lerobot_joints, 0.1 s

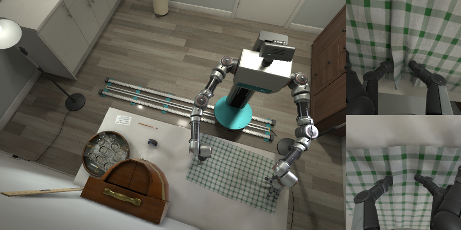R joints 86 20 -91 34 -91 85 14, 745 -246 799, 2 0 -100, -100 0 -2, 46, tips 0 -33 145, 23 103 129, 0 31 146, -23 98 133. L joints 81 20 -80 52 77 -87 30, 778 278 801, 8 -1 -100, -100 0 -8, 22, tips 0 20 145, 23 -102 129, 0 -20 146, -23 -103 129. Torso joints 563. Base. Camera 1069 -324 2272, -37 -15 -92, -31 95 -3
{"right_j1.pos": 86.2, "right_j2.pos": 20.1, "right_j3.pos": -91.0, "right_j4.pos": 34.4, "right_j5.pos": -90.5, "right_j6.pos": 84.7, "right_j7.pos": 14.5, "right_grip.pos": 36, "right_thumb_x.pos": 0.0, "right_thumb_y.pos": -32.6, "right_thumb_z.pos": 144.9, "right_index_x.pos": 23.0, "right_index_y.pos": 102.9, "right_index_z.pos": 128.7, "right_middle_x.pos": 0.0, "right_middle_y.pos": 31.0, "right_middle_z.pos": 146.4, "right_ring_x.pos": -23.0, "right_ring_y.pos": 97.7, "right_ring_z.pos": 133.4, "left_j1.pos": 81.5, "left_j2.pos": 20.5, "left_j3.pos": -79.8, "left_j4.pos": 51.6, "left_j5.pos": 77.3, "left_j6.pos": -86.6, "left_j7.pos": 30.1, "left_grip.pos": 17, "left_thumb_x.pos": 0.0, "left_thumb_y.pos": 20.1, "left_thumb_z.pos": 144.9, "left_index_x.pos": 23.0, "left_index_y.pos": -102.1, "left_index_z.pos": 129.0, "left_middle_x.pos": 0.0, "left_middle_y.pos": -19.6, "left_middle_z.pos": 146.3, "left_ring_x.pos": -23.0, "left_ring_y.pos": -102.8, "left_ring_z.pos": 129.1, "t1.pos": 563.4, "forward.pos": 0.0, "left.pos": 0.0, "turn_left.pos": 0.0}

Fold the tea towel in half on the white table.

{"right_j1.pos": 86.2, "right_j2.pos": 20.2, "right_j3.pos": -91.1, "right_j4.pos": 34.8, "right_j5.pos": -90.6, "right_j6.pos": 84.5, "right_j7.pos": 14.7, "right_grip.pos": 29, "right_thumb_x.pos": 0.0, "right_thumb_y.pos": -27.5, "right_thumb_z.pos": 144.9, "right_index_x.pos": 23.0, "right_index_y.pos": 102.9, "right_index_z.pos": 128.6, "right_middle_x.pos": 0.0, "right_middle_y.pos": 26.9, "right_middle_z.pos": 146.4, "right_ring_x.pos": -23.0, "right_ring_y.pos": 101.6, "right_ring_z.pos": 129.5, "left_j1.pos": 81.6, "left_j2.pos": 19.8, "left_j3.pos": -79.8, "left_j4.pos": 49.8, "left_j5.pos": 77.4, "left_j6.pos": -86.4, "left_j7.pos": 29.2, "left_grip.pos": 11, "left_thumb_x.pos": 0.0, "left_thumb_y.pos": 15.1, "left_thumb_z.pos": 144.9, "left_index_x.pos": 23.0, "left_index_y.pos": -102.2, "left_index_z.pos": 128.9, "left_middle_x.pos": 0.0, "left_middle_y.pos": -15.5, "left_middle_z.pos": 146.3, "left_ring_x.pos": -23.0, "left_ring_y.pos": -102.5, "left_ring_z.pos": 129.2, "t1.pos": 563.4, "forward.pos": 0.0, "left.pos": 0.2, "turn_left.pos": 0.0}
